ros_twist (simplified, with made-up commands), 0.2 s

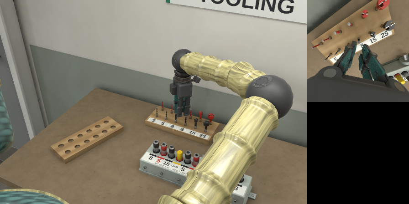R 880 -406 112, 0 0 -100, -98 -22 0, 18. Base. Camera -268 -241 942, 83 -4 -56, -5 -100 -2

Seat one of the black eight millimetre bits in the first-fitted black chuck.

twist: {linear: {x: 0.010, y: -0.007, z: -0.030}, angular: {x: 0.00, y: 0.00, z: 0.00}}
gripper: {position: 0.018}
cmd_vel: {linear: {x: 0.000, y: 0.000}, angular: {z: 0.00}}
